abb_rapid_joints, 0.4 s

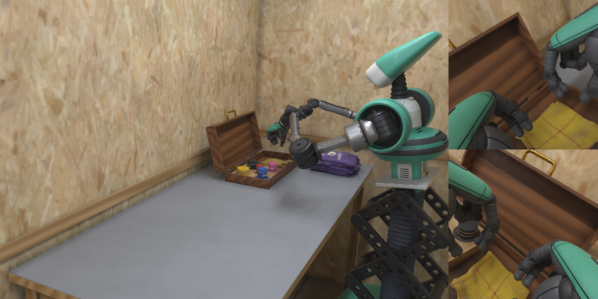R joints 64 46 -48 92 72 -61 13, 610 -150 139, -1 27 -96, 90 41 11, 22, tips 15 28 124, 24 65 125, 6 65 125, -10 41 66, -21 39 60. L joints 68 20 -58 93 38 -71 52, 593 -47 138, 4 -27 -96, -98 19 -10, 21, tips 15 -29 125, 24 -65 125, 6 -65 125, -10 -40 66, -21 -39 59. Torso joints 226. Base. Camera -399 1881 690, 54 -80 -26, -82 -57 2
T_ROB_R: MoveAbsJ [64.1,45.8,-47.9,92.0,71.9,-60.7,13.1], vmax, fine, tool0;
T_ROB_R: g_MoveTo 21.8;
T_ROB_R: Set_thumb [14.6,28.2,124.0];
T_ROB_R: Set_index [23.7,65.2,125.2];
T_ROB_R: Set_middle [5.9,64.8,125.1];
T_ROB_R: Set_ring [-9.9,40.5,66.1];
T_ROB_R: Set_little [-21.3,39.2,59.8];
T_ROB_L: MoveAbsJ [68.2,19.8,-57.8,92.7,37.9,-71.1,52.4], vmax, fine, tool0;
T_ROB_L: g_MoveTo 21.4;
T_ROB_L: Set_thumb [15.3,-28.7,124.5];
T_ROB_L: Set_index [23.9,-65.1,125.4];
T_ROB_L: Set_middle [6.3,-65.1,125.1];
T_ROB_L: Set_ring [-9.9,-40.2,65.9];
T_ROB_L: Set_little [-21.5,-39.4,59.2];
Set_torso [226.2];
Set_base [0.0,0.0,0.0];

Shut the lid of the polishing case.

T_ROB_R: MoveAbsJ [68.4,43.4,-47.2,87.5,73.7,-65.0,11.4], vmax, fine, tool0;
T_ROB_R: g_MoveTo 21.6;
T_ROB_R: Set_thumb [14.6,28.3,124.0];
T_ROB_R: Set_index [23.6,65.9,125.1];
T_ROB_R: Set_middle [5.9,64.6,125.0];
T_ROB_R: Set_little [-21.0,39.2,59.8];
T_ROB_L: MoveAbsJ [71.1,19.3,-55.6,90.5,41.2,-73.0,49.7], vmax, fine, tool0;
T_ROB_L: Set_thumb [15.4,-28.8,124.5];
T_ROB_L: Set_index [23.7,-65.6,125.1];
T_ROB_L: Set_middle [6.3,-65.0,125.1];
T_ROB_L: Set_ring [-9.9,-40.2,66.0];
T_ROB_L: Set_little [-21.3,-39.5,59.3];
